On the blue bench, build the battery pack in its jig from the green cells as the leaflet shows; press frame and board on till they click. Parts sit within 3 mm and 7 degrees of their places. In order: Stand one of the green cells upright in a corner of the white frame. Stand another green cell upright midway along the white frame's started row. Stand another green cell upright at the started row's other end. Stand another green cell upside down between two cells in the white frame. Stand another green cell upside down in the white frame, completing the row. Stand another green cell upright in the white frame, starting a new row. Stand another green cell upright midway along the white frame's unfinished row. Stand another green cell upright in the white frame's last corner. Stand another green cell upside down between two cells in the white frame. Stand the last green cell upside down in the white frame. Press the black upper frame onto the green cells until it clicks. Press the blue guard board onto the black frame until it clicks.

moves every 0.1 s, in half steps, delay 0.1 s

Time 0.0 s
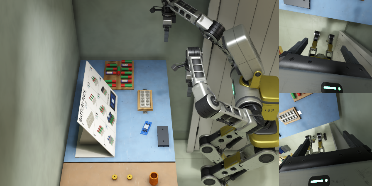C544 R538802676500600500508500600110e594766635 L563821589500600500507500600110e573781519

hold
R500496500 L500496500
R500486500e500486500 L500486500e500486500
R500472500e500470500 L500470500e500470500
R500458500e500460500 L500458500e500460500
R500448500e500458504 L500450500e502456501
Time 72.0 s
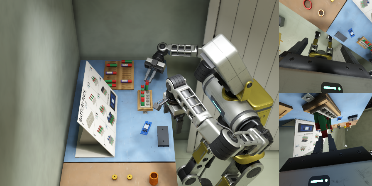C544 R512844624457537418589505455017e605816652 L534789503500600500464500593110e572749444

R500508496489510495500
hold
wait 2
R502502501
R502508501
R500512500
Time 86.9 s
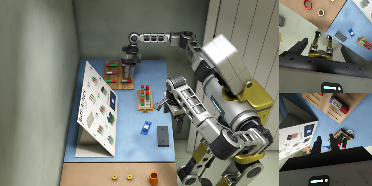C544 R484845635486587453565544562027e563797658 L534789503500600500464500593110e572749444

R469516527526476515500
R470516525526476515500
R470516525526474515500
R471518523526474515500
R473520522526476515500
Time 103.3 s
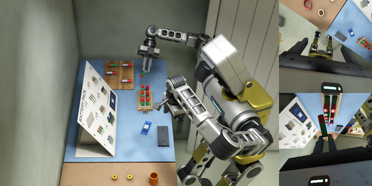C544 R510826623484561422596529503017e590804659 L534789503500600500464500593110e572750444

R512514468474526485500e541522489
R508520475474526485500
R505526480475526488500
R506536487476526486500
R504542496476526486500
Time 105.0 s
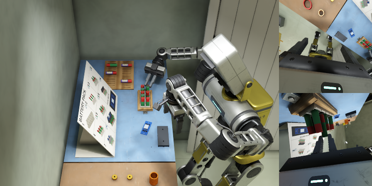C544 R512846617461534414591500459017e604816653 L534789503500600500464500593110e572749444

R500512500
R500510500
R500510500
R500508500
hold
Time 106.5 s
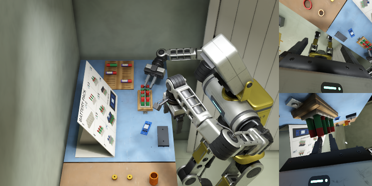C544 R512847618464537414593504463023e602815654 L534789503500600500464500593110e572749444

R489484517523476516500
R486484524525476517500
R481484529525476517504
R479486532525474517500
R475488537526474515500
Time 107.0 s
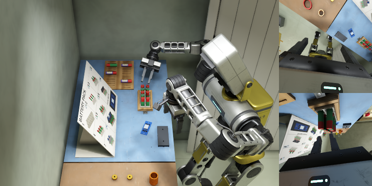C544 R508843625476551417596524486027e592810658 L534789503500600500464500593110e572749444

R473490540526474515500
R472494542525474517500e450486506
R471496546525476517500e451488505
R470500547525476517500
R469502549526474515500
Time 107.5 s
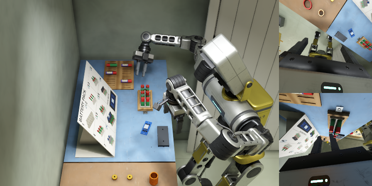C544 R500842637485566427591538516027e578806660 L534789503500600500464500593110e572750444

R466504550526474515500
R465506552525476517500
R464508554525476517500
R466508555526474515500
R464510554528474516500
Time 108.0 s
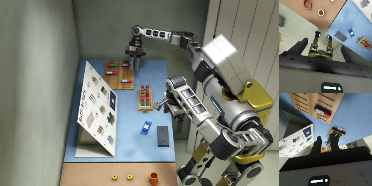C544 R491843651491580441577543546027e564799659 L534789503500600500464500593110e573750444

R464512554527476518500
R464514554525476517500
R465514552525474517500
R466514550527474518500
R467516548527476518500
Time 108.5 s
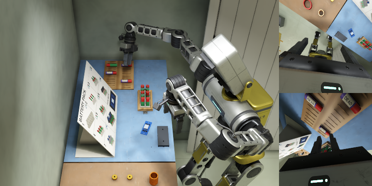C544 R481847665489591459556540572027e552793655 L534789503500600500464500593110e572750444

R468518547526476515500
R469518545526474515500
R470518543527474518500
R473516540527476518500
R476516535525476517500
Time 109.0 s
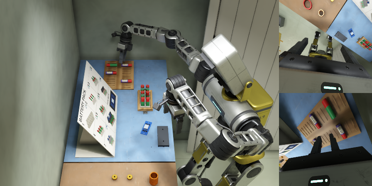C544 R473852677481596478532527591027e545792652 L534789503500600500464500593110e572750444

R478518531525474517500
R481520529525474517500
R483518525525476517500
R487516518525476517500
R491516513522478513500
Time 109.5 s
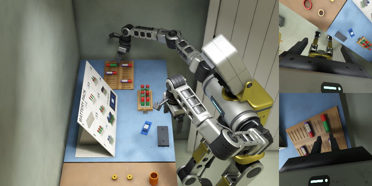C544 R468857684469595496504505600027e548793653 L534789503500600500464500593110e572750444

R494512508515484510500
hold
R500502500
hold
hold
R497520501500500500500
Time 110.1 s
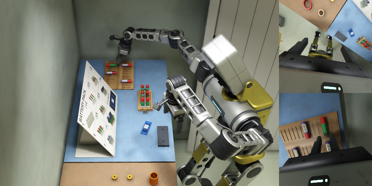C544 R468858685466594499499500600027e550793654 L534789503500600500464500593110e572750444

R495538502
R496540503
R499530502
R500518500
R500508500
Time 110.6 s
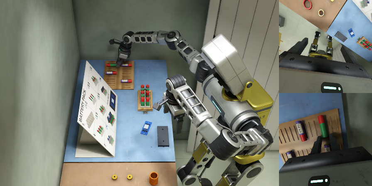C544 R467866685466594499499500600027e546794653 L534789503500600500464500593110e572750444

R500502500
hold
R500500500502500501486
hold
hold
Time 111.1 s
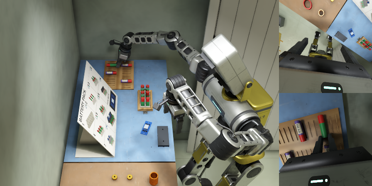C544 R467867685465594500499499600017e547794653 L534789503500600500464500593110e572750444

hold
R500498500498500499500
R501492498495504497500
R502486496492508494500
R504478493485516490500
R507472486478522487500
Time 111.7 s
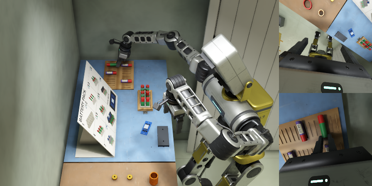C544 R467865685469595497503504600017e545794652 L534789503500600500464500593110e572750444

R511468479475526483500
R513466473475526483500
R519464467475526483500
R521462462474524485500
R524460456474524485500
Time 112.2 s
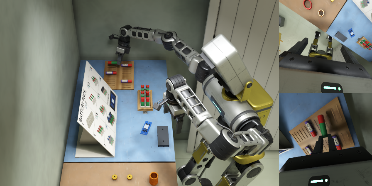C544 R471856678480596481529524593017e543792651 L534789503500600500464500593110e572750444

R526460453473526482500
R528460449473526482500
R529460445475524483500
R531460442475524483500
R533460438474526485500
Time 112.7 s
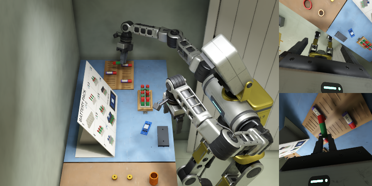C544 R478845664488592462553538575017e551793655 L534789503500600500464500593110e572750444

R534462436472526484500
R534462436473526482500
R535464435473526482500
R535466435474526485500e544526511
R535468435474524485500e543530508
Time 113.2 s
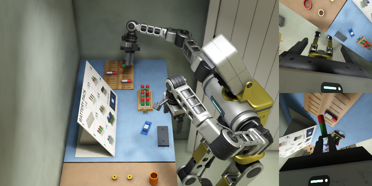C544 R489834645490581442577543547017e563798659 L534789503500600500464500593110e572749444

R535470435473524482500
R535474435473526482500
R535476435472526484500
R535478439472526484500
R532482440475526483500
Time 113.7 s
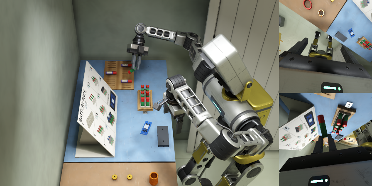C544 R497827629486568428590539520017e576804660 L534789503500600500464500593110e572749444

R530488444475526483500e547524496
R531492446475524483500e550528494
R529496450472524484500e551526492
R528502453472526484500e552520490
R525508459475526483500e551520487
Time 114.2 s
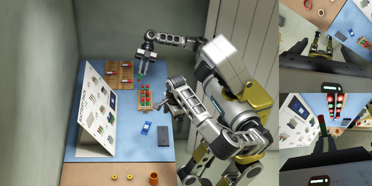C544 R506825613476551417596524487017e590810658 L534789503500600500464500593110e572750444

R522514464475524483500
R520522470474524485500
R517530475476524486500
R513536482480522486500
R511544487486516488500
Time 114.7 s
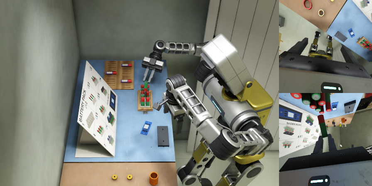C544 R511831606464537414593506464017e603815653 L534789503500600500464500593110e572749444

R507550495492508494500e518520487
R505552498e508522488
R502550501
R501544503
R501526503
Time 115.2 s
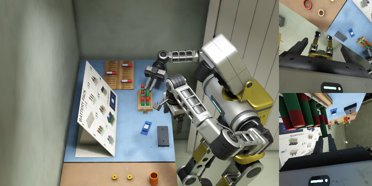C544 R512844605461534414591500459017e605819651 L534789503500600500464500593110e572749444

hold
hold
hold
R500502500
R500508500
R500510500
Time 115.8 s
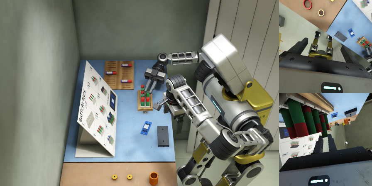C544 R512846605461534414591500459017e605820651 L534789503500600500464500593110e572749444

R500510500
R500512500
R499512502
R499508502
R500504500
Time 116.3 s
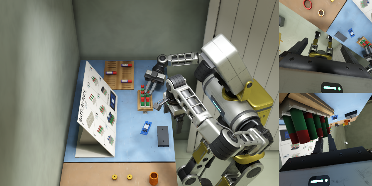C544 R512849605461534414591500459017e605820651 L534789503500600500464500593110e572749444

hold
hold
hold
R500500500500500500510
R500500500500500500506
hold
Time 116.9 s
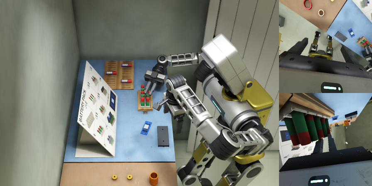C544 R512849605461534415591500459027e605820651 L534789503500600500464500593110e572749444

hold
R500496500500494504500
R501492498501484512500
R502486496503476517500
R503482495505472521500
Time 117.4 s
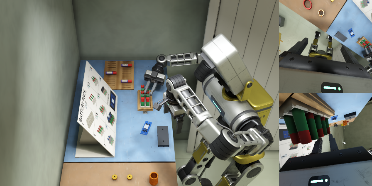C544 R512848605466533412594506466023e602821651 L534789503500600500464500593110e572749444

R506482492506470523500e468508506
R507482490505468522500e466508505
R506482487505468522540e463504506
R508482484505468522540e462498508
R509484482505468521540e465498507
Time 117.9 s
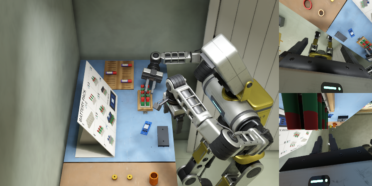C544 R514843602486532406596527494047e593822653 L534789503500600500464500593110e572749444

R509486482505468521500
R510488480505468522500
R509490478505468522500
R510492476505468522500
R510494476505468522500
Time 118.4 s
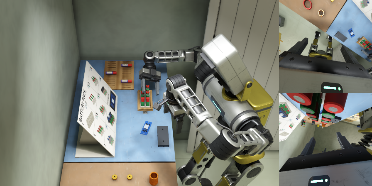C544 R516840597507536407586545524071e583820655 L534789503500600500464500593110e572749444

R508496475505468522500e462492504
R509496473506468523500e462494501
R510498471506468523500
R510500471505468522500
R510502471505468522500e460460509
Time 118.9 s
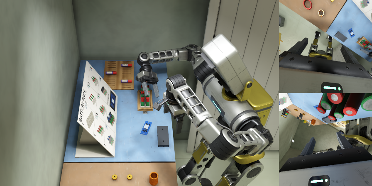C544 R519839589528545415560561552071e573817656 L534789503500600500464500593110e572749444

R511502470505468522500e456442512
R511504470505468521500e455438509
R509504469505468521500e452440503
R509506469505468522500e452442498
R509508469505470522500e453446495
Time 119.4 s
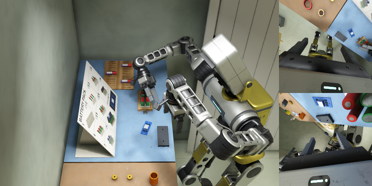C544 R522840581541555427532567567071e560801657 L534789503500600500464500593110e572749444

R510508467505470522500
R510508467505468522500
R509510469505468522500
R509510469505468522500
R511510470505468522500e459482479 Le500500500
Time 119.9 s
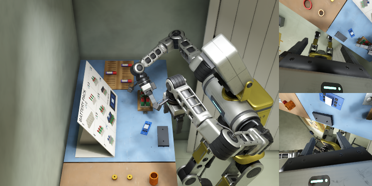C544 R524843573547567442496567574071e547791653 L534789503500600500464500593110e572749444

R509512469505468522500
R509514469505468522500
R507512468504468524500
R508514470505470522500
R510514471505470522500
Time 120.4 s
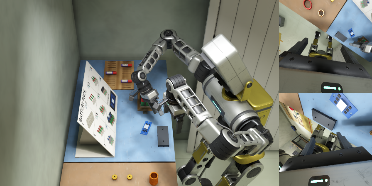C544 R527846564547579460460559570071e536787646 L534789503500600500464500593110e572749444

R507514472505468522500
R507514472505468522500
R506516474505470522500
R508516475505468522500
R507516477505468522500e466476456
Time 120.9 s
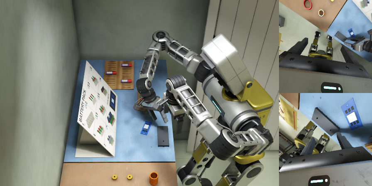C544 R529850557538589477430544556071e525783636 L534789503500600500464500593110e572749444

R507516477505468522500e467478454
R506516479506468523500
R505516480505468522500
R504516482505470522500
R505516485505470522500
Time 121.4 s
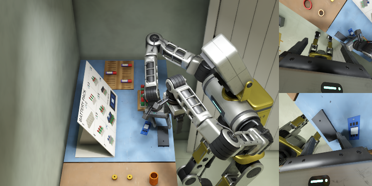C544 R530855550521597492408523531071e517779623 L534789503500600500464500593110e572749444

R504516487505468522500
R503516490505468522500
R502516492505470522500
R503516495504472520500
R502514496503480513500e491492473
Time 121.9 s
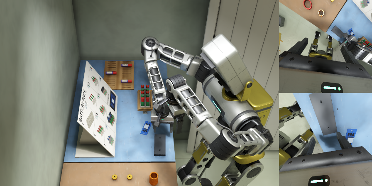C544 R531859548504600499400504506071e512777612 L534789503500600500464500593110e572749444

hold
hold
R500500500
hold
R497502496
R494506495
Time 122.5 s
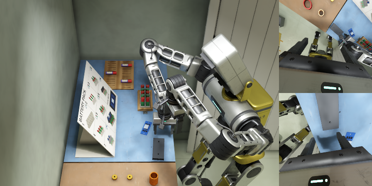C544 R531860547500600500400500500071e512776610 L534789503500600500464500593110e572749444

R490510488500504500500
R487512482500506500500
R485512477499508502500
R485512472499508502500
R487508464
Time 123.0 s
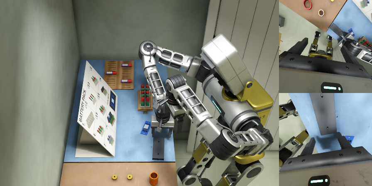C544 R528863543500600500400500505071e510778605 L534789503500600500464500593110e572749444

R487504458500502500500
R490500457
R492496458
R495492462
R498494468
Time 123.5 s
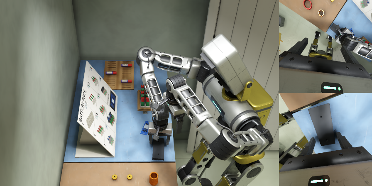C544 R525863531500600500400500506071e508779594 L534789503500600500464500593110e572749444

R500496478
hold
hold
hold
hold
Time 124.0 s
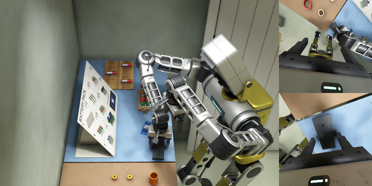C544 R525863528500600500400500506071e507779592 L534789503500600500464500593110e572749444

R497510501
R496520503
R498528504e498508495
R499528502
R500520500
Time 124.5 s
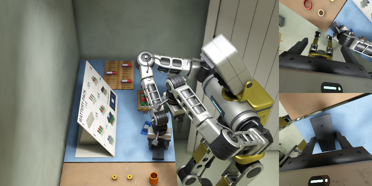C544 R525868529500600500400500506071e507781591 L534789503500600500464500593110e572750444

R500510500
hold
hold
R501500498500500500466
hold
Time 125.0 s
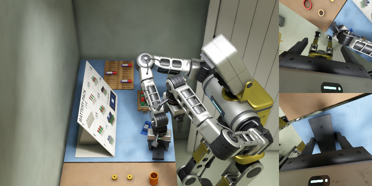C544 R525869529500600500400500506057e507782590 L534789503500600500464500593110e572749444

R500500500
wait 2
R498494504
R496486512
R494480526
R490476542
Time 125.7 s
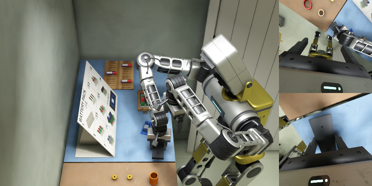C544 R524867530500600500400500506055e507780594 L534789503500600500464500593110e572749444

R486470560
R485464571
R483460579
R480460584e542482599
R480460593503498499500e554488603
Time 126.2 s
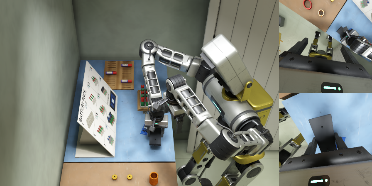C544 R520858548500600499400500506055e515776618 L534789503500600500464500593110e572749444

R480458598e566502609
R481462600500496500500
R481466600
R481470600503498499500
R481476600503498499500
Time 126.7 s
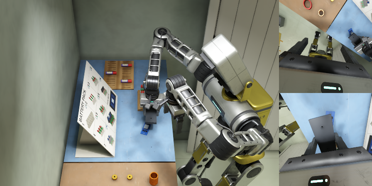C544 R515847577500600499400500503055e536783646 L534789503500600500464500593110e572750444

R481484596502498501500
R482490594502496501500
R483496588
R486502582
R487506572502498501500
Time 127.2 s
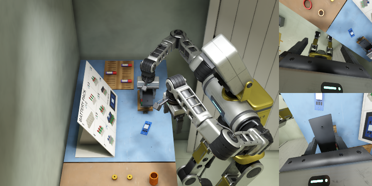C544 R511845599500600499400500501055e557797657 L534789503500600500464500593110e572750444

R490508560
R491512545502498501500
R495512533
R496508518
hold
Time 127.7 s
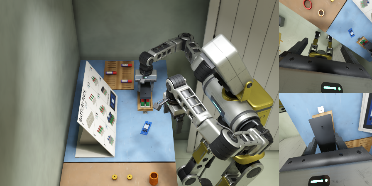C544 R509848612500600500400500499055e564801658 L534789503500600500464500593110e572750444

hold
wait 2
R500500500
R501504503
R502508505
R500510504
